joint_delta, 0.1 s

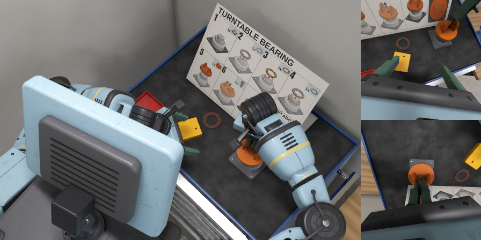R joints 101 34 -85 94 -88 97 -121, 482 -168 135, 0 -2 -100, -1 100 -2, 5. L joints 78 29 -69 124 -126 83 45, 416 9 122, 44 -41 -80, -68 -74 0, 106. Torso joints 511. Base. Camera -36 -322 1332, 35 28 -89, 53 -85 -6

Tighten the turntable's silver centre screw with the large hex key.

R509499489498506491795496 L503499501501501502500500 T499
